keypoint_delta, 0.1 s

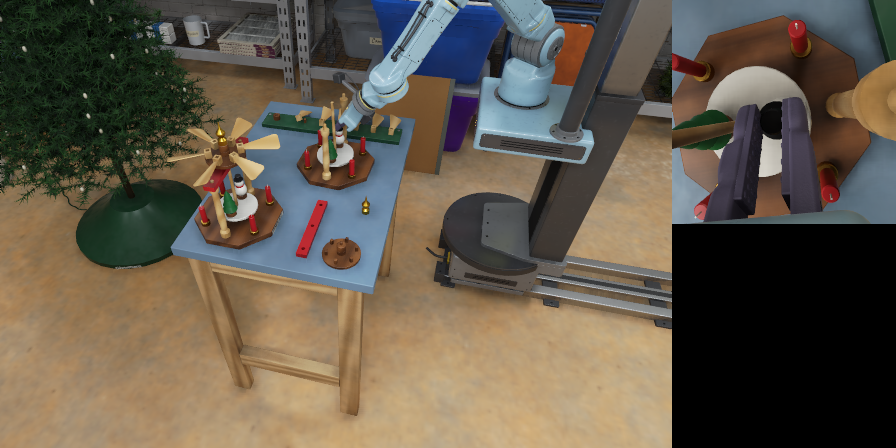R 0 700 1095, -63 74 23, 35 0 94, 13. Base. Camera 1580, -1 71 71, 100 2 0

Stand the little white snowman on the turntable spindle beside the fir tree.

R500503501505500513495500487 B500500500
